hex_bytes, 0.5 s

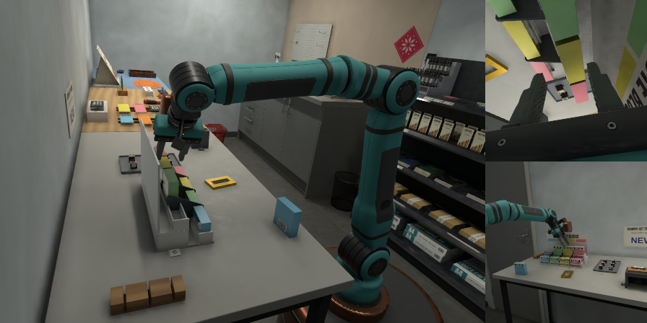R -156 305 742, -27 88 40, -91 -10 -39, 48. Base. Camera 453, 4 38 93, 99 -11 0

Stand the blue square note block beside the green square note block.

AB44754EE8186FB79F911800800800
